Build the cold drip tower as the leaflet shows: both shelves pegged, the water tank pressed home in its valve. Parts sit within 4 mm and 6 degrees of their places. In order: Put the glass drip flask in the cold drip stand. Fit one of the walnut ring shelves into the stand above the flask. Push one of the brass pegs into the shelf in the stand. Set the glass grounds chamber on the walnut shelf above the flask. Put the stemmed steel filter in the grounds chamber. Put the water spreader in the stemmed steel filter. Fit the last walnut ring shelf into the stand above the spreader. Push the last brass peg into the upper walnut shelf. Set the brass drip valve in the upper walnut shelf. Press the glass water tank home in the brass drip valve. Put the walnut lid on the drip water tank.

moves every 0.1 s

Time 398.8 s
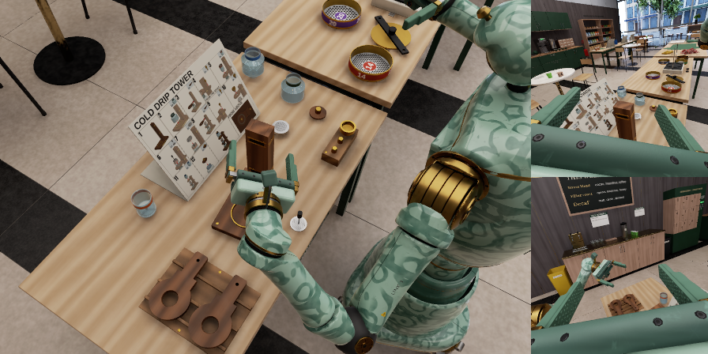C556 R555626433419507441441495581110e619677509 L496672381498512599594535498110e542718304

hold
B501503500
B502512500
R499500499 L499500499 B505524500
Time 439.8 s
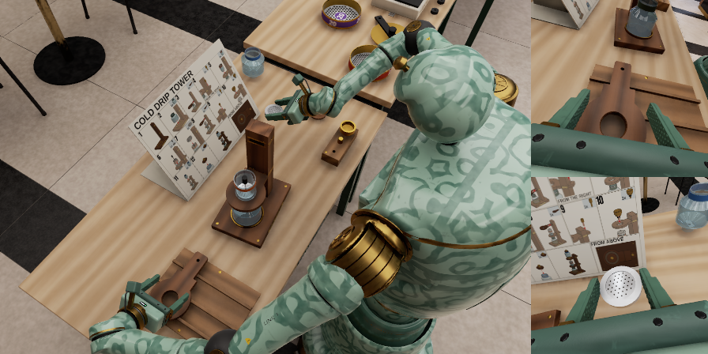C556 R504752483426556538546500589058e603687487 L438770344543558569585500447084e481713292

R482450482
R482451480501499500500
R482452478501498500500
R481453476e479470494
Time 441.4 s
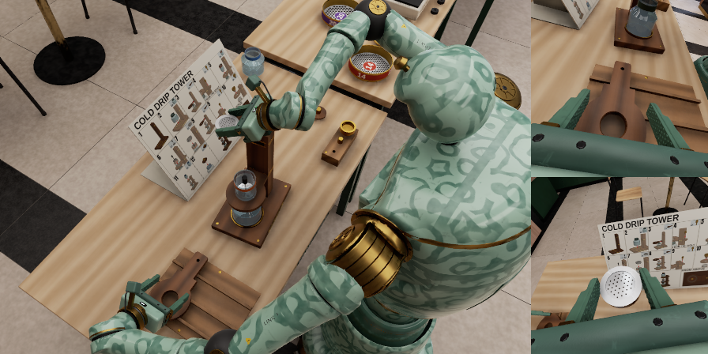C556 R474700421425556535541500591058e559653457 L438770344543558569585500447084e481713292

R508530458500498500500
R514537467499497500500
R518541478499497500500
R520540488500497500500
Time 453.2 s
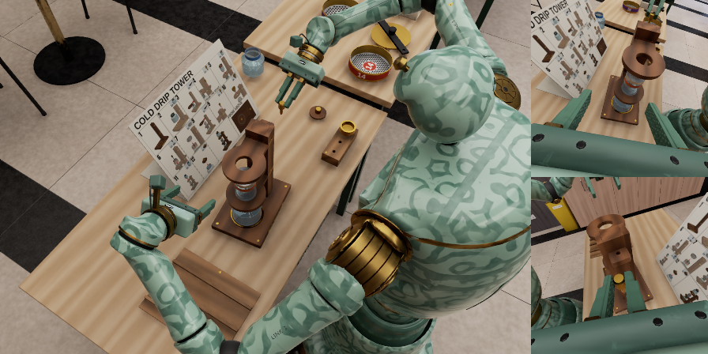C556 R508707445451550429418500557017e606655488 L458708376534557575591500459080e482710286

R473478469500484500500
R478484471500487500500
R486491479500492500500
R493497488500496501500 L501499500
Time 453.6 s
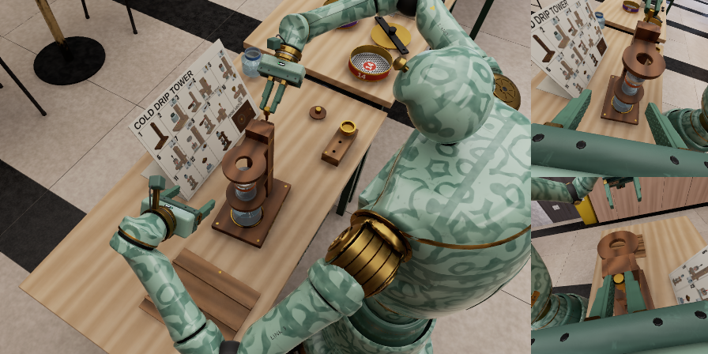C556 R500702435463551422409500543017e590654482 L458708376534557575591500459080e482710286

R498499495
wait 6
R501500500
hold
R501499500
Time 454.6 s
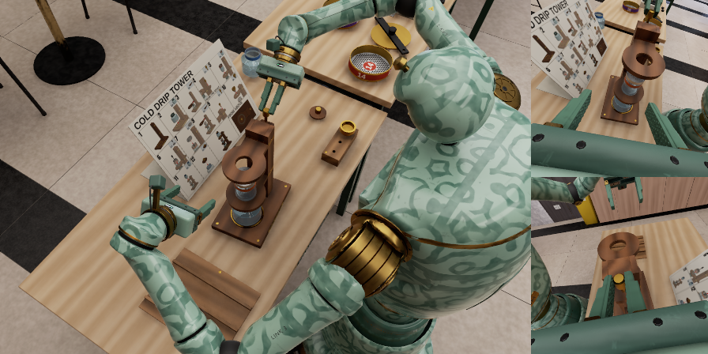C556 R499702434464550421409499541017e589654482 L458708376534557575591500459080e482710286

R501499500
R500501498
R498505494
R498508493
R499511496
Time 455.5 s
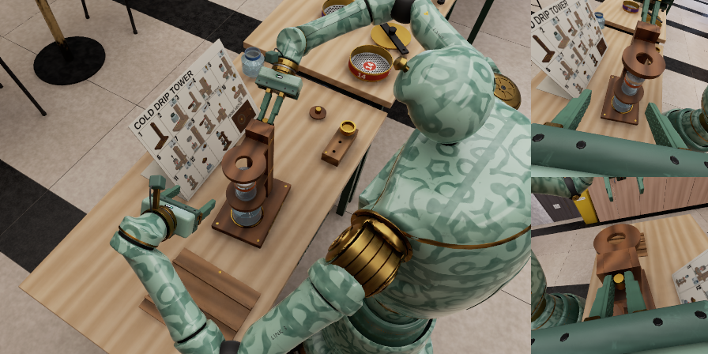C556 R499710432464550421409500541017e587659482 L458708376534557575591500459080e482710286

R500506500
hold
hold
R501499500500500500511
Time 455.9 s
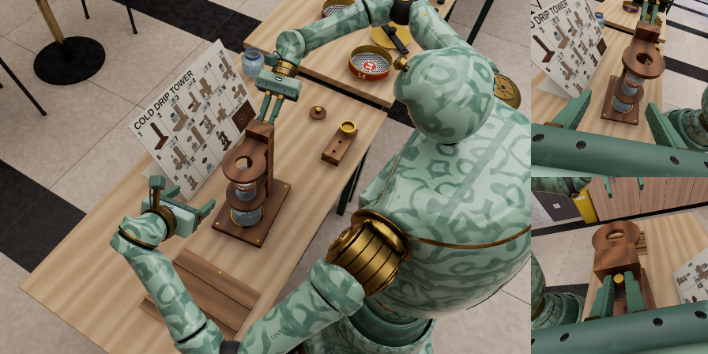C556 R499711432464550421409500541017e586660482 L458708376534557575591500459080e482710286

hold
hold
hold
R501499501
R503496505
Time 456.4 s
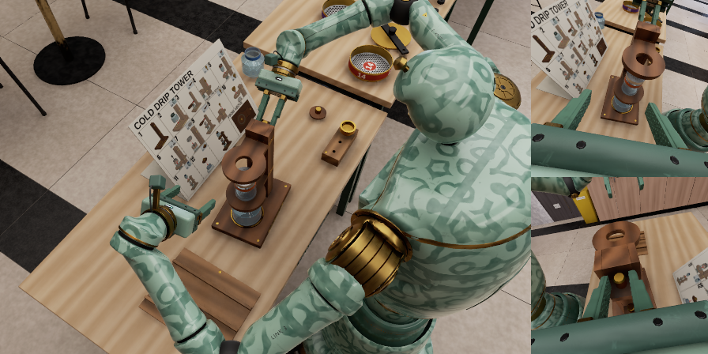C556 R499711432464550421409500541028e586660482 L458708376534557575591500459080e482710286

R505493511e506495502
R509491519500503500500e514492505
R513492525500506500516e523492508
R516498527501511500500
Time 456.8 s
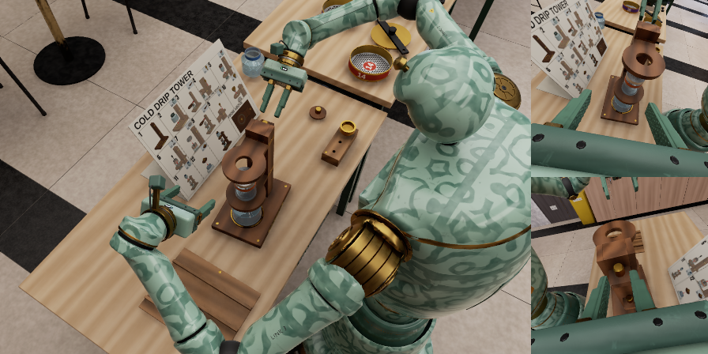C556 R502708440461550423411500546043e593657484 L458708376534557575591500459080e482710286

R518507526501515500516
R518512524501517500500
R518515523501518499513
R519517521500518499500
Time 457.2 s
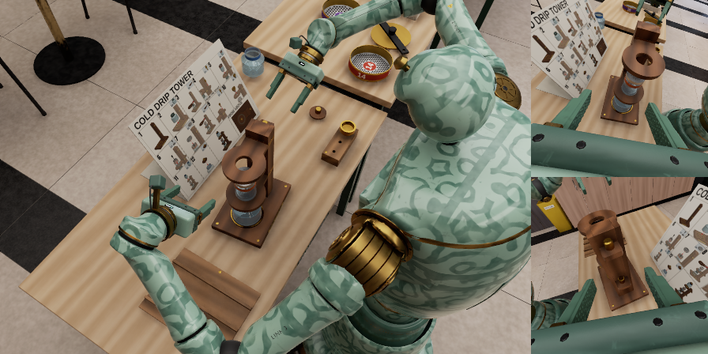C556 R509712449445551434423500563071e609658488 L458708376534557575591500459080e482710286

R520520519500518500500
R521522518500518500500
R522524518500518500500
R524526517500518500500
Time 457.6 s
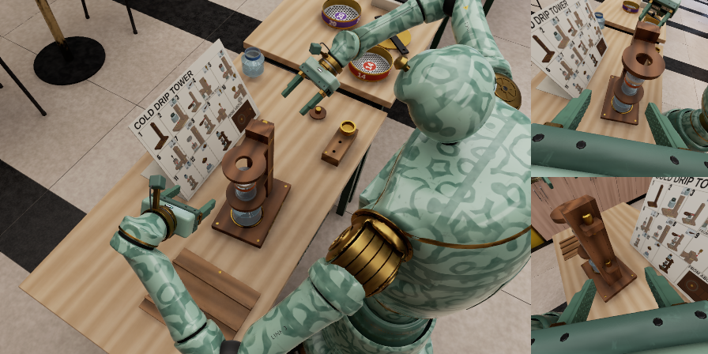C556 R519722459428551454446500584072e623662490 L458708376534557575591500459080e482710286

R526527516500518500500
R527528515501518499500
R529528513501518499500
R530528512500518499500
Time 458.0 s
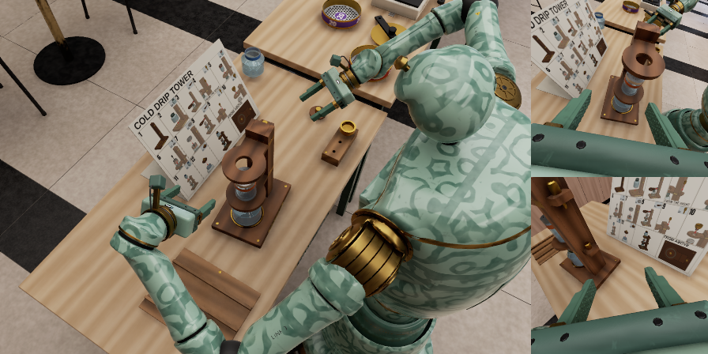C556 R531735465418552475471500596072e637667489 L458708376534557575591500459080e482710286

R531528512500517499500
R533527511500517499500e533522490
R534526510500518498500e534524487
R535525510501518497500e531520486
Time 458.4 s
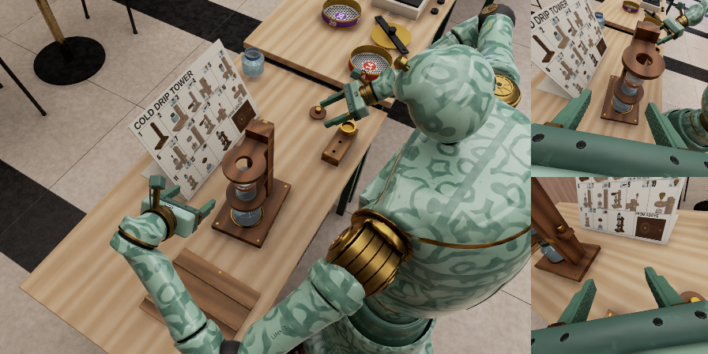C556 R545747470416553497497501600072e650677484 L458708376534557575591500459080e482710286

R536524510500518497500
R537523509500518497500
R537522508500518497500
R535521507499517497500
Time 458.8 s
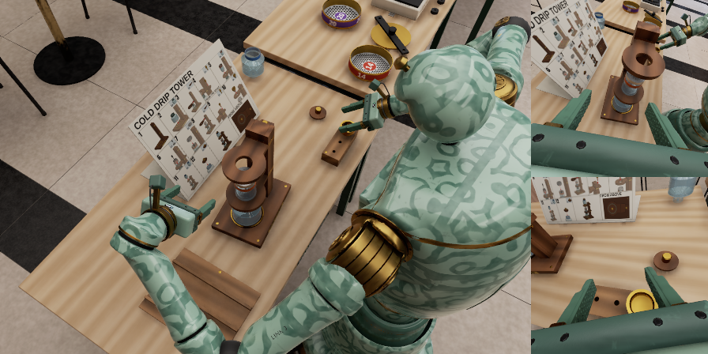C556 R562757474421557520524500597072e660681479 L458708376534557575591500459080e482710286

R532518506499515497500
R524512504499510498500
R515507502499506499500
R507504501500503499500
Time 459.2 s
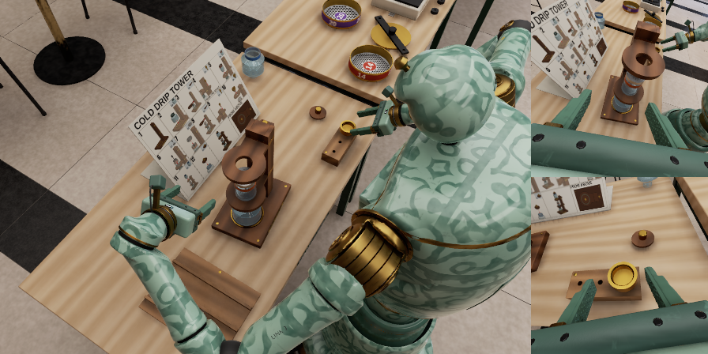C556 R572763476426560532540501592072e663681477 L458708376534557575591500459080e482710286

hold
hold
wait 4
R499499500
hold
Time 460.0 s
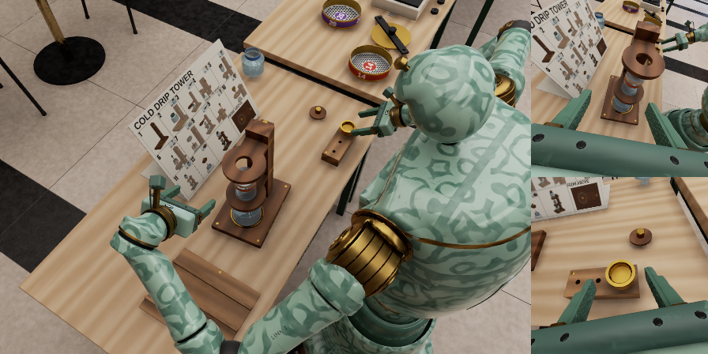C556 R573763476427560533541500591072e663682477 L458708376534557575591500459080e482710286

R500500500
hold
R500501500
R496504502
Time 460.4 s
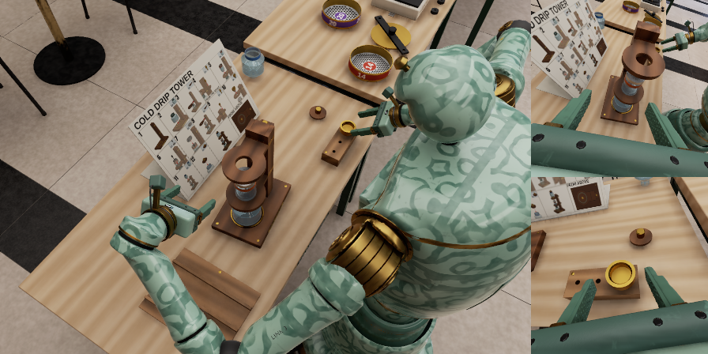C556 R572764476427560533541500591072e663682477 L458708376534557575591500459080e482710286

R491509504
R487513505
R487513505
R490510504
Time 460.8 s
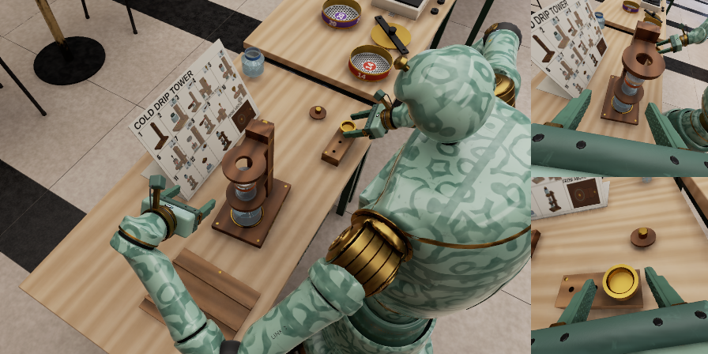C556 R567769478427560533541500591072e656686480 L458708376534557575591500459080e482710286

R494507503
hold
hold
R500499499500500500465
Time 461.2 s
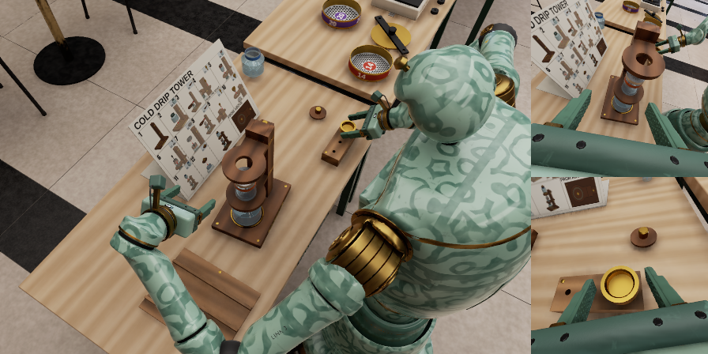C556 R566770479427560533541500591072e654687481 L458708376534557575591500459080e482710286

hold
hold
R500500500
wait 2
R500493500
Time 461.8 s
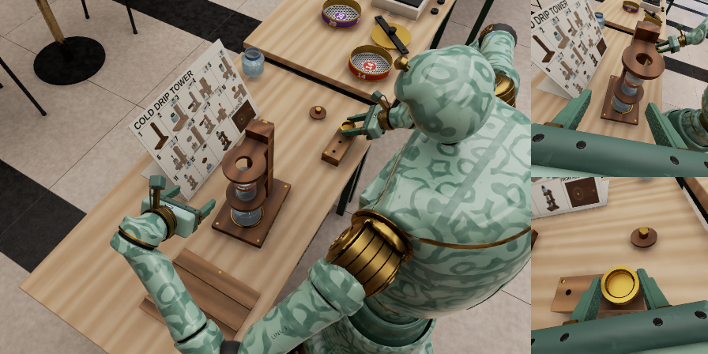C556 R566770479427560533541500591051e654687481 L458708376534557575591500459080e482710286

R500484500
R497472500
R493463499
R482459498
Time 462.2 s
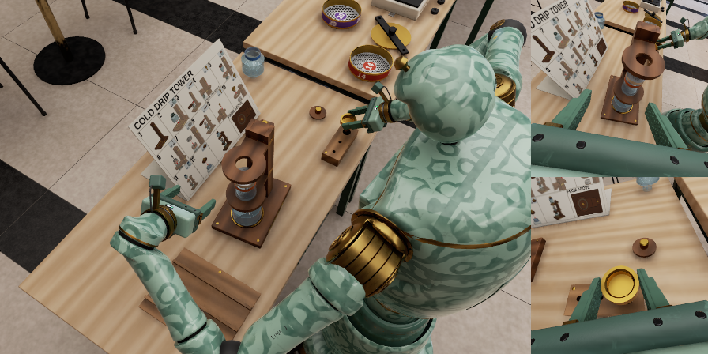C556 R564760479427561532541500591051e659682480 L458708376534557575591500459080e482710286

R470458497500499500500
R463459494500498500500
R463460491
R464460488500499501500
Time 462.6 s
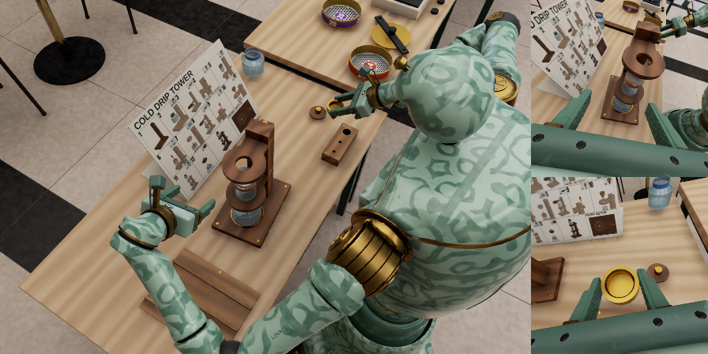C556 R552744477427561531539500592051e652680484 L458708376534557575591500459080e482710286

R464460486500498500500
R464460484500498500500
R466460482e458482511
R468461479500499501500
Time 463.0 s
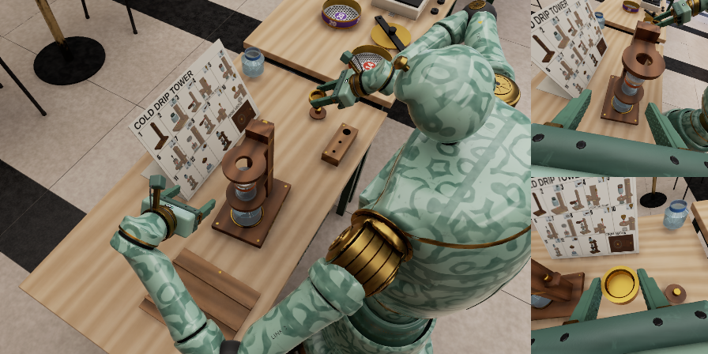C556 R534725470426561530537500593051e635674489 L458708376534557575591500459080e482710286

R469461476500498500500
R470461474500498500500
R471461472500498501500
R473463470500498501500
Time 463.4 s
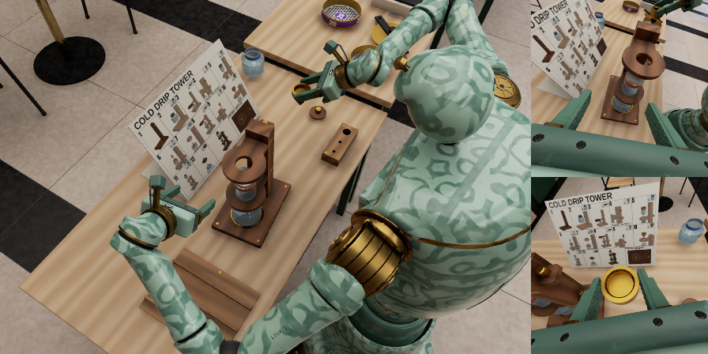C556 R521708459425561528535500594051e616664490 L458708376534557575591500459080e482710286

R473464467501498501500
R473465465501498501500
R473468463500498500500
R474472461500498500500
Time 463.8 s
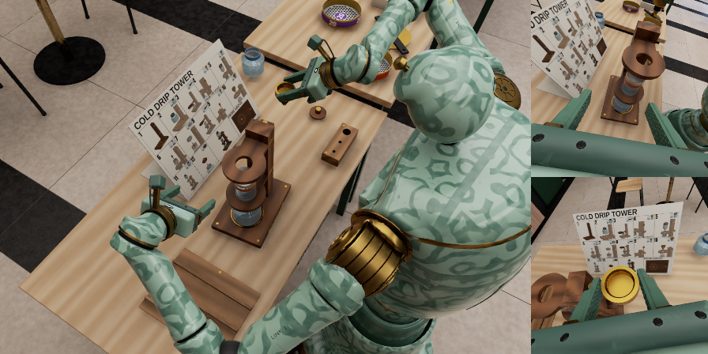C556 R510695446424560526532500595051e597652484 L458708376534557575591500459080e482710286

R474475458500497501500e459473472
R473482456500497501500
R472490455500497500500
R473501454
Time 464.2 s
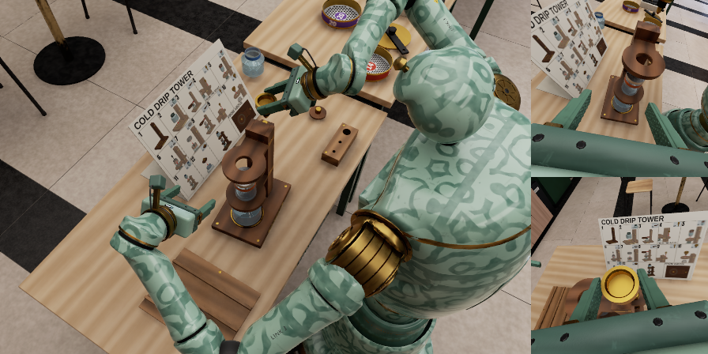C556 R498686428424560523529500596051e578642472 L458708376534557575591500459080e482710286

R474512455500498501500
R477521460500497501500
R482526468
R488522479
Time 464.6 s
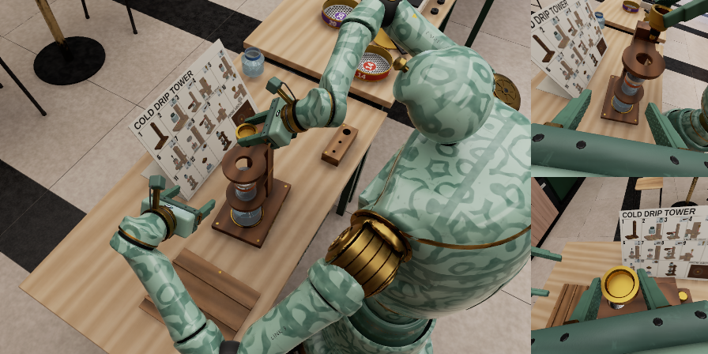C556 R486694408423560521526499597051e562645458 L458708376534557575591500459080e482710286

R493515488
R498508495499499500500
hold
hold
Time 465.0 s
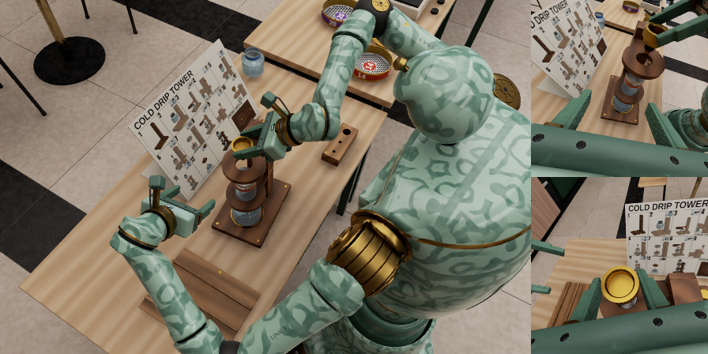C556 R483698405423560520525500597051e559648456 L458708376534557575591500459080e482710286

hold
hold
hold
R501503500
R501507499
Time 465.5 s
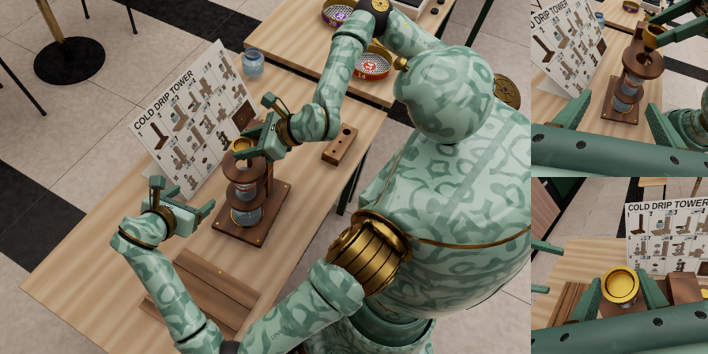C556 R484699405423560520525500597051e559649456 L458708376534557575591500459080e482710286

R501510499
R501511500
R501514500
R501517499
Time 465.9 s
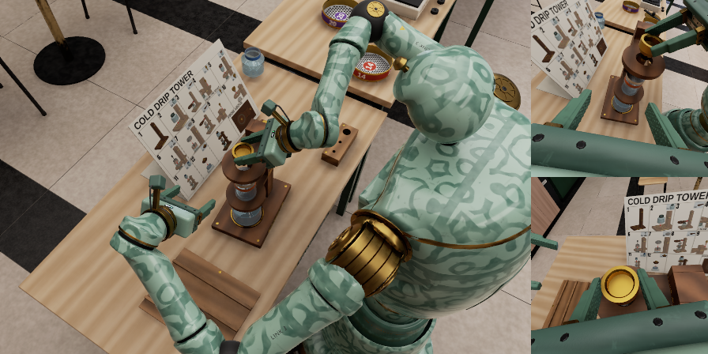C556 R484705405423560520525500597051e558652456 L458708376534557575591500459080e482710286

R501518500
R501516500
R501513500
R501508501
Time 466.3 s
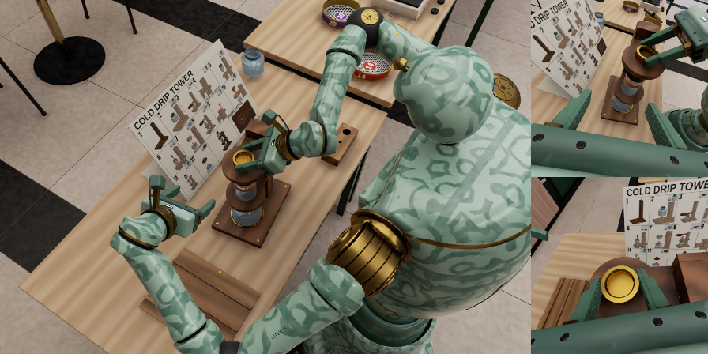C556 R484712405423560520525500597051e557656456 L458708376534557575591500459080e482710286

hold
hold
R501501501500500500514
hold
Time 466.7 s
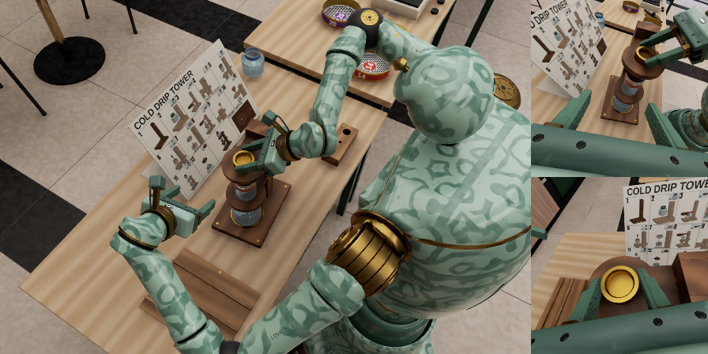C556 R484712405422560520525500597065e557657456 L458708376534557575591500459080e482710286

hold
hold
R501499499
R505495498
R511491498
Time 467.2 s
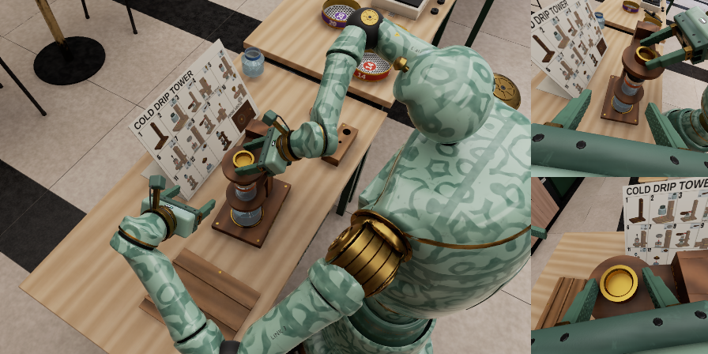C556 R485712405423560520525500597065e557656456 L458708376534557575591500459080e482710286

R517485501501501500500
R520481507501502500510
R517479522500505501500
R513479537500507501500
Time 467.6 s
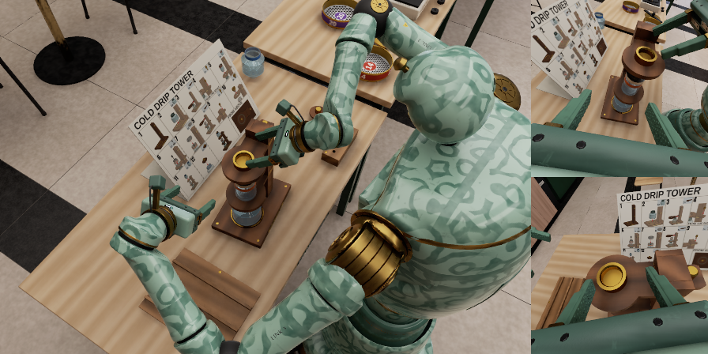C556 R492704408423560523528500596075e562650459 L458708376534557575591500459080e482710286

R509481548500508501500
R506485552500508501500
R502490554501507501500
R500495554501506501500
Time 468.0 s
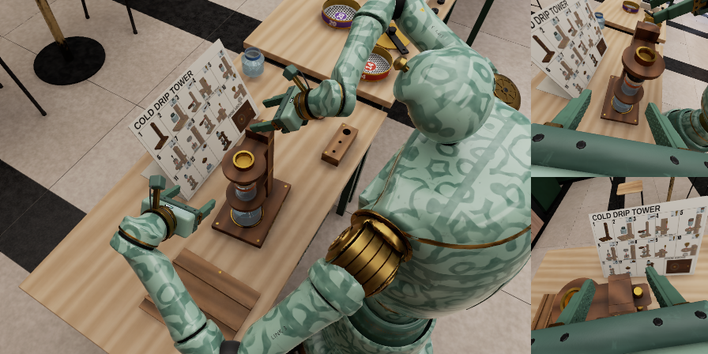C556 R495698430425558531538500592075e575647471 L458708376534557575591500459080e482710286

R498499555501506501500
R496502554501506501500
R495505553501505501500
R494507553500504501500
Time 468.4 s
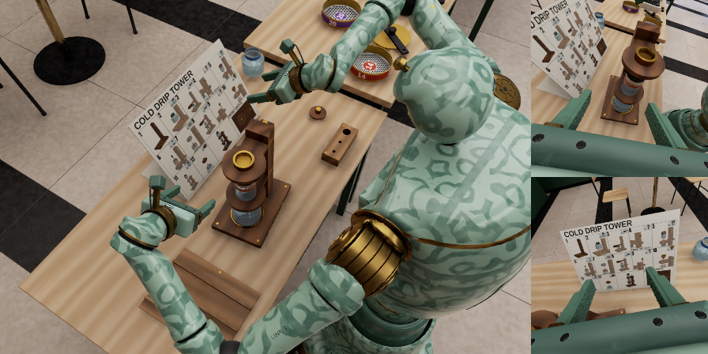C556 R493699454427557538546500589075e586652480 L458708376534557575591500459080e482710286

R494509553500504501500
R495510552501504501500
R496511552501503501500
R497511552501504502500
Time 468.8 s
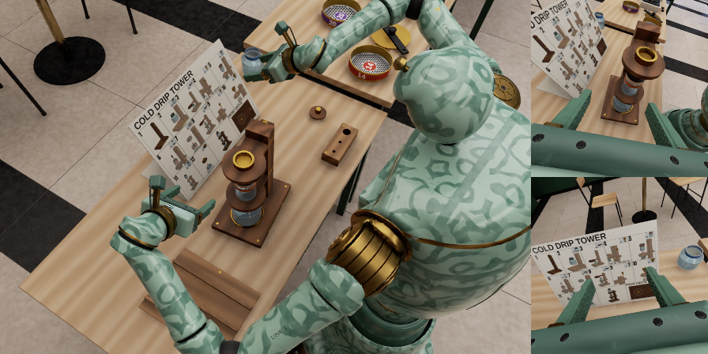C556 R491703477429556542551500586075e594659485 L458708376534557575591500459080e482710286

R498512552501504502500
R498512552501504501500
R499512552501504501500
R501512552501505501500
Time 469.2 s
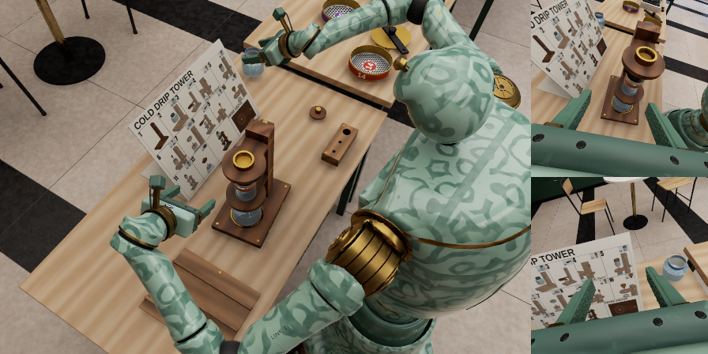C556 R491709501430554547556500583075e599664487 L458708376534557575591500459080e482710286

R503512553500505501500
R504511552500505502500
R505510552501505502500
R505510551501506502500
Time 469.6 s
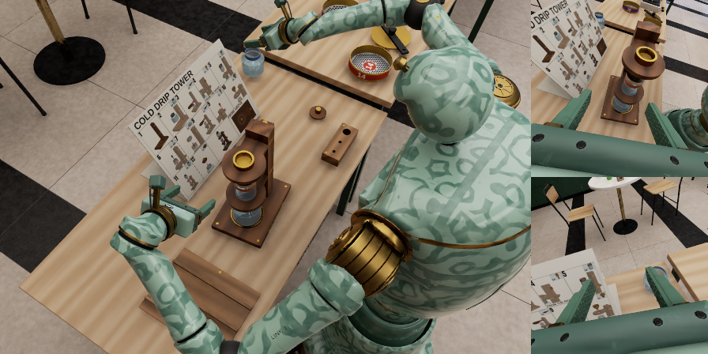C556 R492714521433553552561500579075e599669488 L458708376534557575591500459080e482710286

R506510548501506501500
R506509543501505501500e490506497
R505505531501504501500e492502497
R503502518501503501500
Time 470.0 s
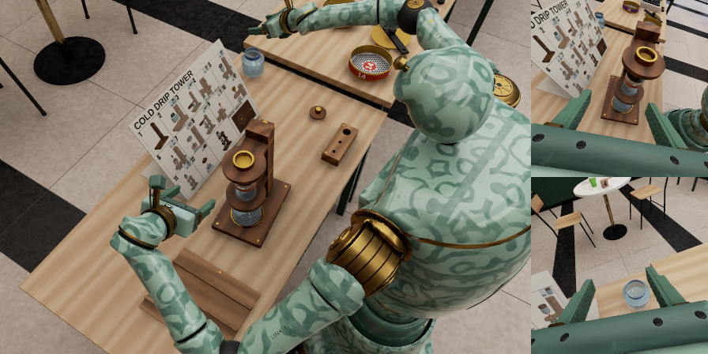C556 R496719543437551558568500574075e596671487 L458708376534557575591500459080e482710286

R501500508
hold
hold
hold
hold
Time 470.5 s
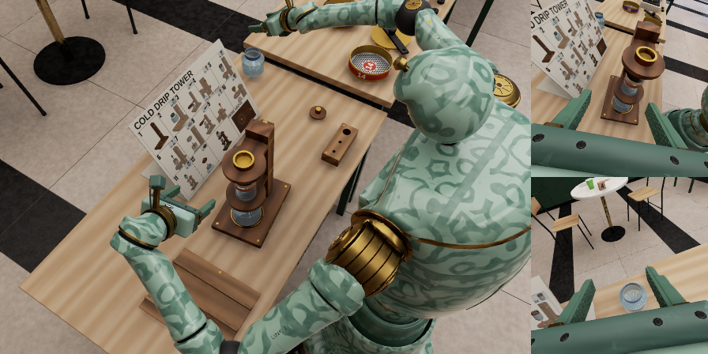C556 R496719545437551559568500573075e595672487 L458708376534557575591500459080e482710286

R500500499
R500505500e501508501 L500504500e498495494
R500513500e502518504 L500512500e497494488
R501522501e503527506 L500520500499500499500e496498486
